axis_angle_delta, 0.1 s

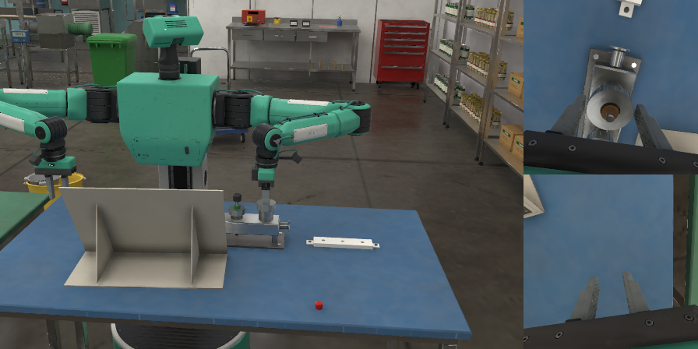R 422 -271 971, 0 1 -100, 0 -100 -1, 33. L 403 368 968, 0 0 -100, 100 4 0, 67. Base. Camera 1963 462 1634, -94 -7 -34, -8 100 2

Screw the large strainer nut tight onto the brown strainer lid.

right position: 0.0 0.0 0.0
left position: 0.0 0.0 -0.1; rotation: -0.64 -0.77 0.01 0.5; gripper: 4.2
